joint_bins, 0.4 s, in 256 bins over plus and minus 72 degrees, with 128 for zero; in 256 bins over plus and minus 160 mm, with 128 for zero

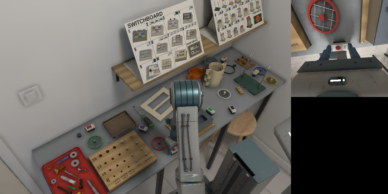R joints 112 40 -7 126 18 15 -49, -123 -353 35, 0 0 -100, -100 -8 0, 56. Torso joints 551. Base. Camera 322 181 1182, -31 -60 -74, -89 45 0

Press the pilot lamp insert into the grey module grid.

128 127 128 128 128 129 128 83 128 128 128 128
